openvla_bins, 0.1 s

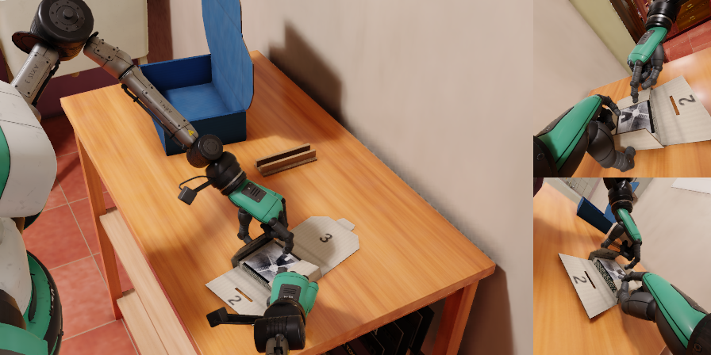R 34 233 1187, 6 50 87, 17 -86 48, 0, tips 33 78 94, 28 108 122, 5 40 64, -10 38 59, -22 37 54. L 3 134 1268, 17 82 54, -88 -13 46, 41, tips 16 -8 117, 15 -85 118, 6 -44 74, -10 -40 66, -22 -39 60. Camera 924, 0 -78 -62

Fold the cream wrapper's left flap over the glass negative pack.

128 128 128 128 128 128 0 128 128 128 128 128 128 128 128 128 128 128 128 128 128 128 129 129 127 128 128 128 104 128 128 128 128 128 128 128 128 128 128 128 128 128 128 128
